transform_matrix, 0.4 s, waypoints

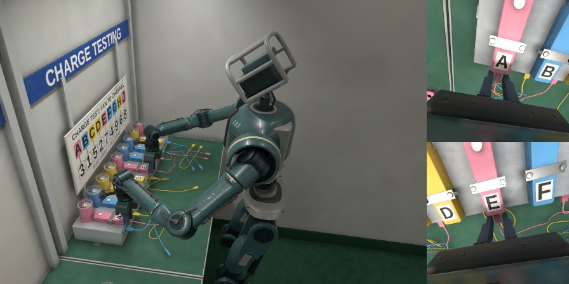R 514 -120 96, 4 -1 -100, 2 -100 1, 20. L 509 225 96, -1 0 -100, 1 -100 0, 20. Base. Camera 111 1105 1068, 8 -84 -53, -99 -13 6
right matrix: 0.999 0.021 0.035 0.514 0.021 -1.000 -0.005 -0.120 0.035 0.006 -0.999 0.096; gripper: 0.020
left matrix: 1.000 0.013 -0.012 0.509 0.013 -1.000 -0.002 0.225 -0.013 0.002 -1.000 0.096; gripper: 0.020
base: 0.000 0.000 0.000

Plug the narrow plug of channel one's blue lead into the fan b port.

right matrix: 0.973 0.226 0.036 0.482 0.226 -0.974 0.002 -0.132 0.035 0.006 -0.999 0.113; gripper: 0.025
left matrix: 0.974 0.228 -0.012 0.479 0.228 -0.974 0.015 0.229 -0.009 -0.017 -1.000 0.114; gripper: 0.025
